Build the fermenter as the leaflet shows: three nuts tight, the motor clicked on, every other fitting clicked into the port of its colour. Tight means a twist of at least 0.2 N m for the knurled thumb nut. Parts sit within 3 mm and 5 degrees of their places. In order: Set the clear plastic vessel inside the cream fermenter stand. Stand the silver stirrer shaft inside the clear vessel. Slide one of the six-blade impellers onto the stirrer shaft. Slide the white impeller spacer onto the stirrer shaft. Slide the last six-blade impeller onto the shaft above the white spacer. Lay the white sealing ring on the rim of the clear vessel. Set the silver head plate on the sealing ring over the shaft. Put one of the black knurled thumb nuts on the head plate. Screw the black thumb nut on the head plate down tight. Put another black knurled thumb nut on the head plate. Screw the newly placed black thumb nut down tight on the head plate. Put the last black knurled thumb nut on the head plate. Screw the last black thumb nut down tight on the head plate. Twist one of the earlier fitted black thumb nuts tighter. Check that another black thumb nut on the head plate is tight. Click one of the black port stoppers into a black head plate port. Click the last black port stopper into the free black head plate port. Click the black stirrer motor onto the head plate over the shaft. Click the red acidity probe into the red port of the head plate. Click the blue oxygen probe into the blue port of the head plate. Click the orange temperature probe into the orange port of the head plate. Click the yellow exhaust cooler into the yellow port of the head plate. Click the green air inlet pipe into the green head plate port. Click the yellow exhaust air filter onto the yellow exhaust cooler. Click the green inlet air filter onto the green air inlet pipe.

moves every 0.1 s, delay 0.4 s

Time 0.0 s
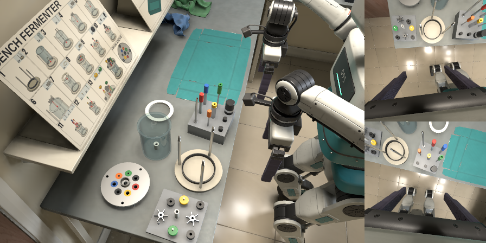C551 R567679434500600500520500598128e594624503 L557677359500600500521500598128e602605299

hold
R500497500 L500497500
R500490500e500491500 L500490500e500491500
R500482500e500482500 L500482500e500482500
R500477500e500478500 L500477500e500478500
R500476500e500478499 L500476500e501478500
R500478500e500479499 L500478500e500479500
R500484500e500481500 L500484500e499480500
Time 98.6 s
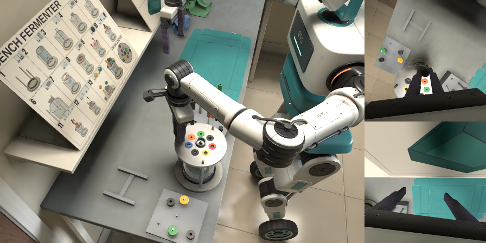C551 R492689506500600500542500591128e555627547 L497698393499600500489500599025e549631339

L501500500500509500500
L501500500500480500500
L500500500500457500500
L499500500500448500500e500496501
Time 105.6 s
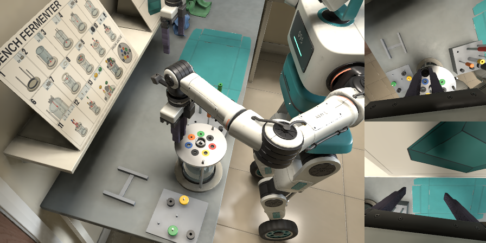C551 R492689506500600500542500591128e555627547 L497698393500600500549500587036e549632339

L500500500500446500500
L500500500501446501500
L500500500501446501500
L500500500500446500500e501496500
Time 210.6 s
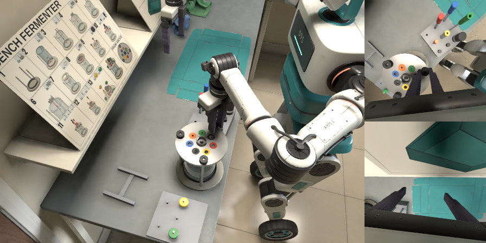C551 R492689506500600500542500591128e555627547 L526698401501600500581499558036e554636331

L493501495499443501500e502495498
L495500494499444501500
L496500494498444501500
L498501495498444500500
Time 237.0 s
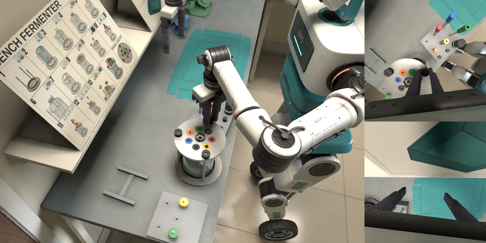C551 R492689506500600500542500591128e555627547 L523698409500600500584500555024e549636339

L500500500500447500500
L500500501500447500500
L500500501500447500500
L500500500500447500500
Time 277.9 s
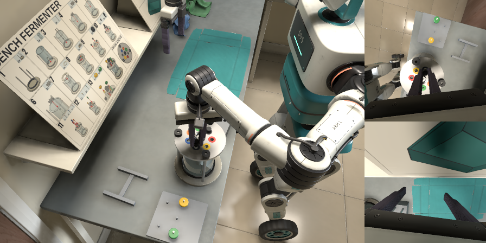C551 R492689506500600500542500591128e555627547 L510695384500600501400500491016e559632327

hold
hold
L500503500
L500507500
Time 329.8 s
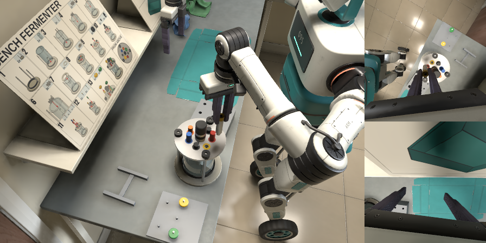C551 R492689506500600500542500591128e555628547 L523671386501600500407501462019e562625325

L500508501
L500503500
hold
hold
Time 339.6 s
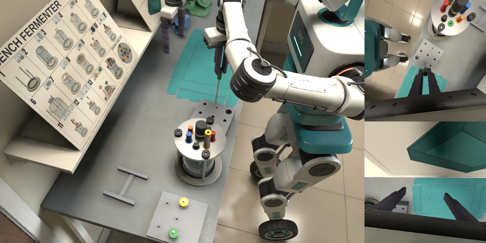C551 R492689506500600500542500591128e555628547 L532675448500600500404500473015e540617373

L483476454498523500500e518482472
L483479453499527500500e520483472
L484482454499527500500e519488473
L485490458499522500500e516493477
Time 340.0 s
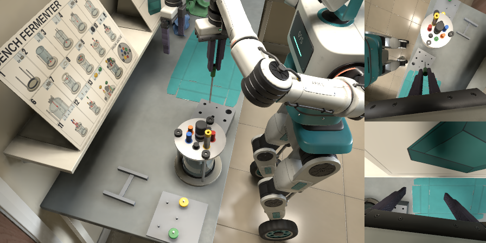C551 R492689506500600500542500591128e555628547 L524660431500600499402499482015e546609360

L488500465499517500500e512498481
L492507478499511500500
L496509490
L499507497
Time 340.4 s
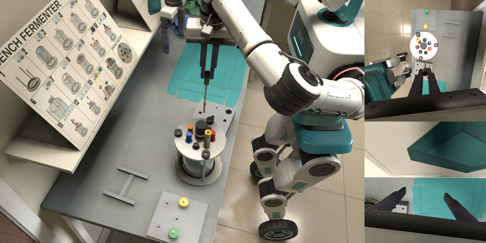C551 R492689506500600500542500591128e555627547 L516652411499600498402499521015e554604348

L500502500500500500500
L500500500
hold
hold
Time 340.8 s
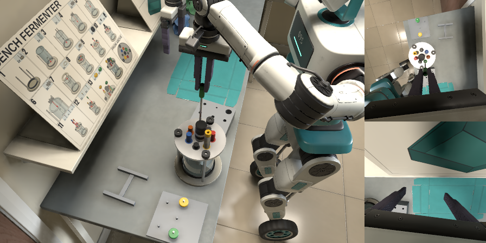C551 R492689506500600500542500591128e555628547 L513654403499600498406500533015e556605344

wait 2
L500504501
L500508501
L499509500
L499507500
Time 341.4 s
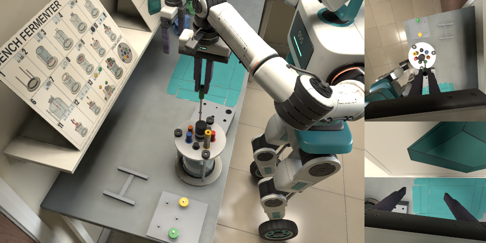C551 R492689506500600500542500591128e555628547 L513655403499600498406500533015e556606344

L500506500
L501506500
hold
L500501500
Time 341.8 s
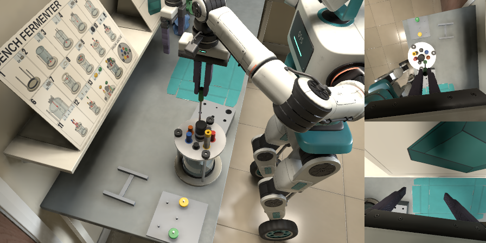C551 R492689506500600500542500591128e555628547 L513658403499600498406500533015e555607344

hold
hold
L500517500
L500535500
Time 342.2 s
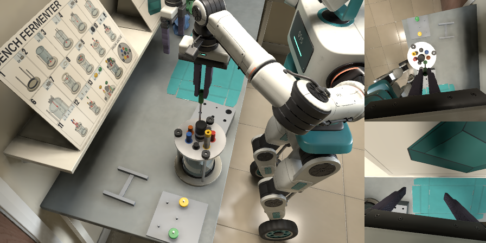C551 R492689506500600500542500591128e555628547 L513660403499600498406500533015e555608343

L500542499
L500541500e497514494
L500541501e497514495
L500539500e497514496
L500532500
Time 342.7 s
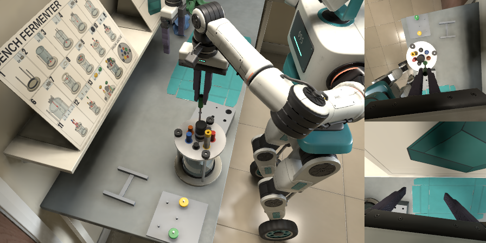C551 R492689506500600500542500591128e555628547 L513670403499600498406500533015e554613341

L500524500
L500515500
L500509500
L500507500
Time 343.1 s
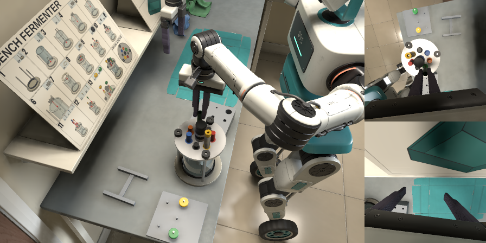C551 R492689506500600500542500591128e555628547 L513687403499600498406500533015e552619340

L500510500
L500513500
L500516500
hold
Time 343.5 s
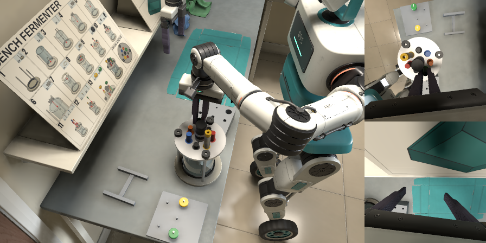C551 R492689506500600500542500591128e555628547 L513692403499600498406499533015e552620340

hold
L500509500
L500505500
L500500500
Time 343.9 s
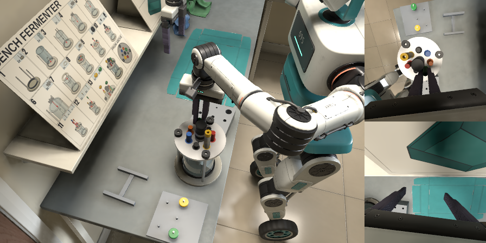C551 R493689506500600500542500591128e555628547 L513693403498600498406499533015e552621339

L500496500
hold
L500495501
hold
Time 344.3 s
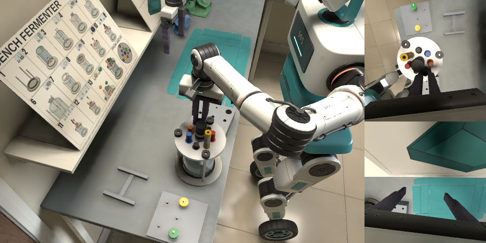C551 R492689506500600500542500591128e555628547 L513693403499600498406500533015e552621339

hold
L501500500
hold
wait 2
L500500500
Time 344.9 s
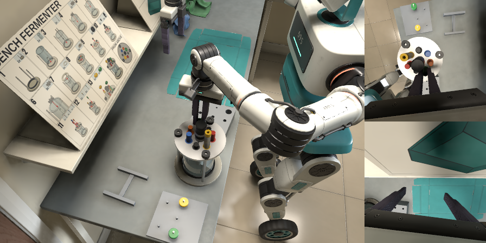C551 R492689506500600500542500591128e555628547 L513693403499600498406500533015e552621339

hold
hold
hold
L500500500500500500510
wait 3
L500498500
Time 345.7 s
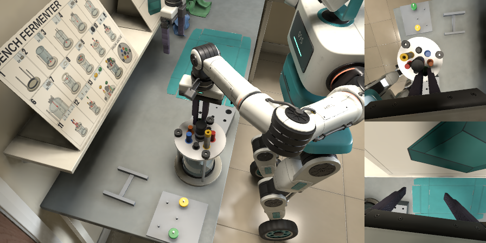C551 R492689506500600500542500591128e555628547 L513693403499600498406500533015e552621339

L500491500
L500481500
L498468500
L493461498500500500521
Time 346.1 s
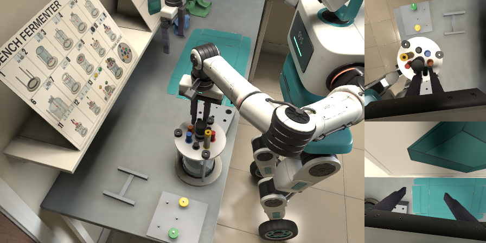C551 R492689506500600500542500591128e555628547 L513693403499600498406500533025e552621339

L484467495500498500500
L475481490500494500500
L469500481500489500500
L470515471500484500500
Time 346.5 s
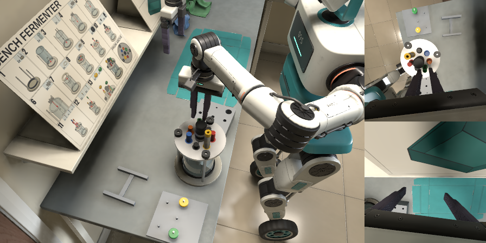C551 R492689506500600500542500591128e555628547 L512680402499600498406499533025e553616340

L478524463500481500500e505510487
L487528458500480501500
L495528456500480501500
L501529455501480501500
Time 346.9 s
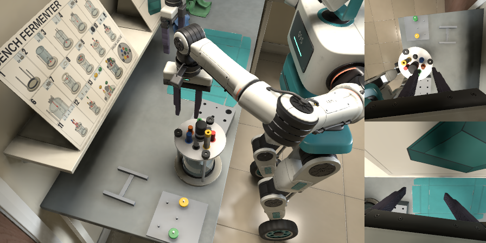C551 R492689506500600500542500591128e555628547 L500678395500600498402500518046e552618341

L504529457501480500500
L507532458500482500500
L508536463500487500500
L508540469500492500500
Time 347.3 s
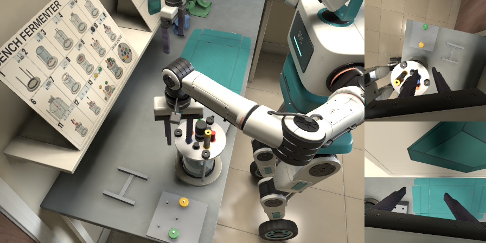C551 R492689506500600500542500591128e555628547 L496691376499600499401499487046e557623331

L505545479500496500500e508513491
L502548489
L501544496
L501537500
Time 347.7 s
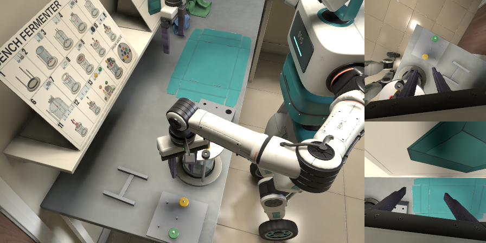C551 R492689506500600500542500591128e555628547 L500706359500600500406500467046e564631322

L500525500
L500515500
L500507500
hold
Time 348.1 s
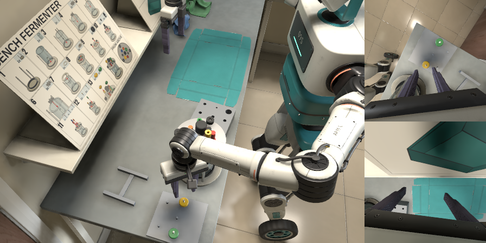C551 R492689506500600500542500591128e555628547 L500726356500600500406500466046e564637322

hold
hold
hold
hold
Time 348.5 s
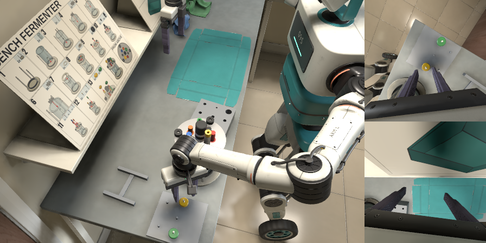C551 R492689506500600500542500591128e555628547 L500730356500600500406500466046e563639322

hold
L499501496
L498504493501500500500
L499507495
L500510499
L500511501
L500512500
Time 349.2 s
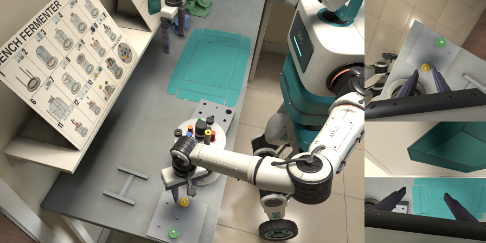C551 R492689506500600500542500591128e555628547 L500730355500600500406500466046e563639322

L500513500
L500513500
L500510500
L500507500
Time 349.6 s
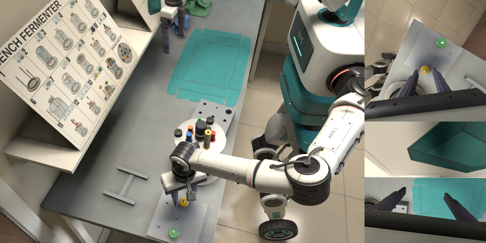C551 R492689506500600500542500591128e555628547 L500735354500600501406500466046e563641323

hold
hold
L500500500500500500473
hold
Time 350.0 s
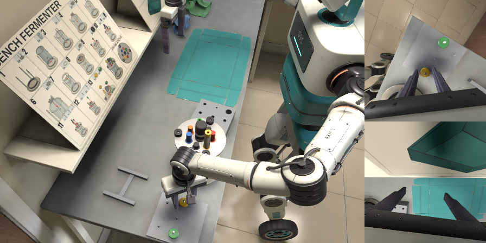C551 R492689506500600500542500591128e555628547 L500740354500600501406500466046e562643323

hold
hold
hold
hold
hold
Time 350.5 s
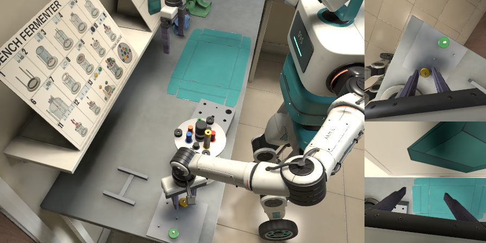C551 R492689506500600500542500591128e555628547 L500740354500600501406500466030e562643323

hold
L500492500
L501482500
L505468502
L512458503e514480490
L518454504
L523454506
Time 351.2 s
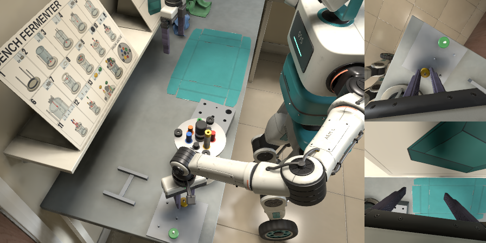C551 R492689506500600500542500591128e555628547 L500737354500600500406500466030e563642323

L524454510
L524455513
L523455516
L520456519
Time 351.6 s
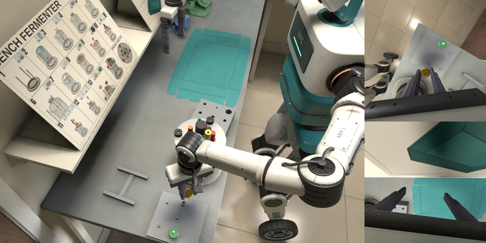C551 R492689506500600500542500591128e555628547 L506719356499600500406499466030e570634317

L515456524501501499500
L510457528e492480509
L505460532500501499500e486478514
L501465534500501500500e482478519
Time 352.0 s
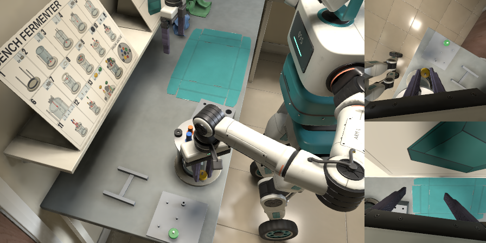C551 R492689506500600500542500591128e555628547 L516699362499600500406499466030e576629315

L497475531500501500500
L495486526
L496498517
L497506509
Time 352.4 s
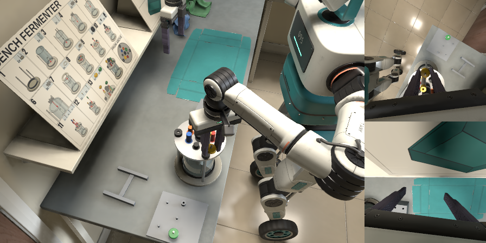C551 R492689506500600500542500591128e555628547 L520681375500600501405500467030e570620321

L499506503
hold
hold
L500500500500501500500
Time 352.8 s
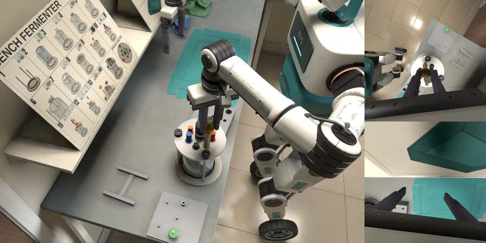C551 R492689506500600500542500591128e555628547 L518676384500600500405500468030e565617326

hold
hold
hold
L500502500
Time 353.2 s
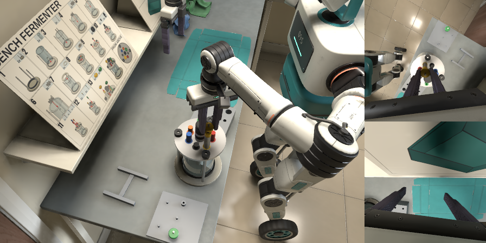C551 R492689506500600500542500591128e555628547 L518677385500600501405500468030e565618326

L500505500
L500506499
L500506499
L500506500
L500506500
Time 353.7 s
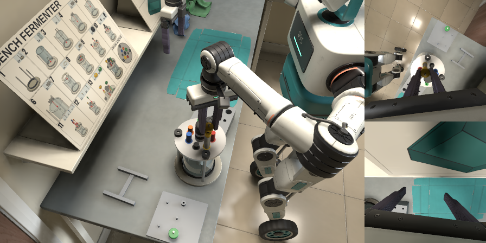C551 R492689506500600500542500591128e555628547 L518678385500600501405500469030e565618326

hold
hold
hold
L500500500
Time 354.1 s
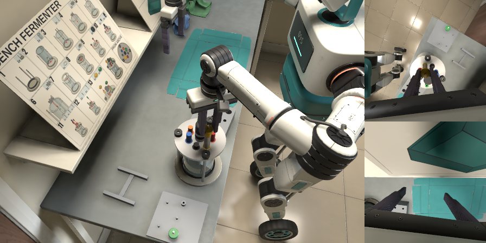C551 R492689506500600500542500591128e555628547 L518680385500600501405500469030e565619325

L500501500
L500505500
L500509500
L500512500
L500515500
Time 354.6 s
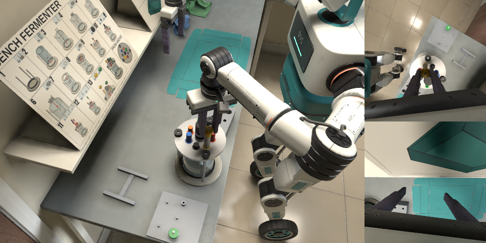C551 R492689506500600500542500591128e555628547 L519681385500600501405500469030e565619325

L500516499
L500515499
L500511499
L500507499
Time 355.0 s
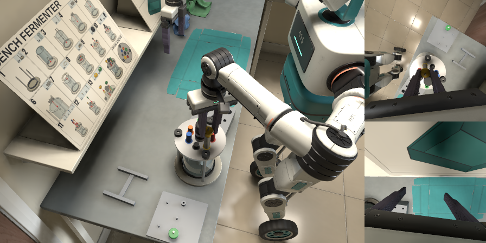C551 R493689506500600500542500591128e555627547 L519682385499600501405499468030e565620325

L500502500
L500498500
hold
hold
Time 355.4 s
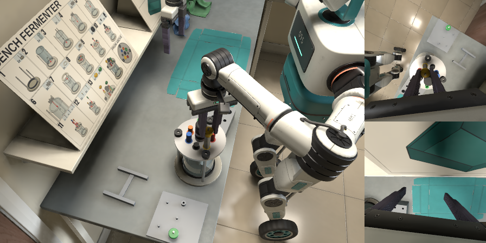C551 R492689506500600500542500591128e555628547 L519682385499600501405500469030e565620325

L500497500500500500511
hold
hold
hold
hold
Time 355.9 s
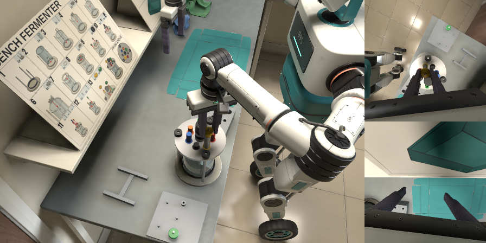C551 R492689506500600500542500591128e555628547 L519682385500600501405500469030e565620325

L500500500500500500500
L500500500
L500494500
L500486499
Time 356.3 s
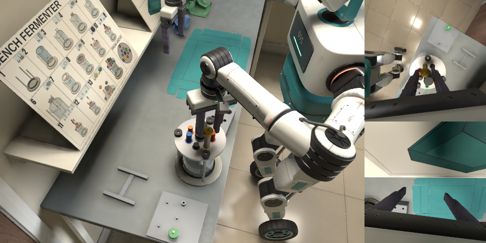C551 R492689506500600500542500591128e555628547 L519681385500600501405500469041e565620325

L500482495e503492501
L498484490500500499505e506493498
L496497476
L493512463
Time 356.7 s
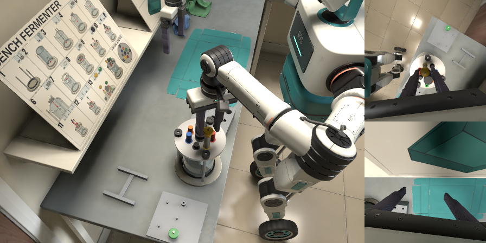C551 R492689506500600500542500591128e555628547 L518678385500600501405500469041e565619325

L490523456500499500500
L488529456
L486533458499498500500
L484536460
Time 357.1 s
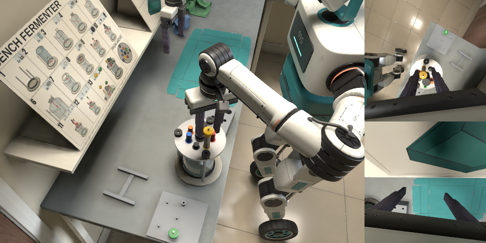C551 R492689506500600500542500591128e555628547 L517677375501600501405501469041e569620322

L482538462499498501500e504512495
L482539464499497501500e502509497
L481540467
L479541469499498501500
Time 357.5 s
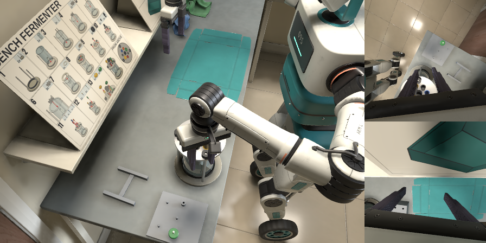C551 R492689506500600500542500591128e555628547 L510691356501600501406501467046e574628316

L478542471
L479542472
L480539476
L483533481
